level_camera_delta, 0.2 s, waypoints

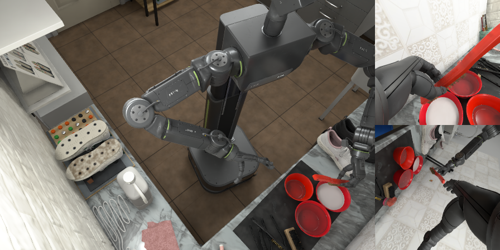R 249 944 309, 36 42 -83, 92 0 39, 81, tips 13 -31 89, 18 110 90, 3 111 91, -11 111 88, -26 105 70. L 632 1049 328, -42 87 -26, -22 18 96, 13, tips 13 -26 105, 20 -52 105, 6 -53 105, -9 -36 47, -18 -35 43. Base. Camera 1271, 0 87 49, 100 0 0

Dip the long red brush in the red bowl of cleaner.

R500500500t499499500i500499500m500500500r500500500l500500500 L512524490508479508487t504476490i498513495m498510496r500501500l500500500 B500500500
